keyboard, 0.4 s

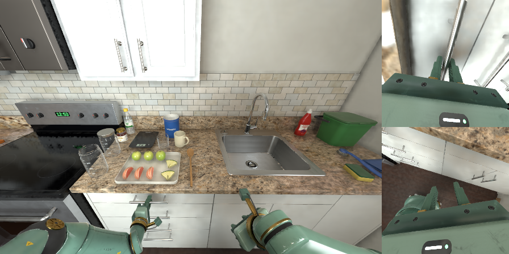R 171 502 232, -6 87 50, 87 -20 45, 40. L -222 667 420, 1 22 98, -1 98 -22, 17. Base. Head 0 28. Camera 716, 0 47 88, 100 0 0

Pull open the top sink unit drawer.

L> r1 w1 x12
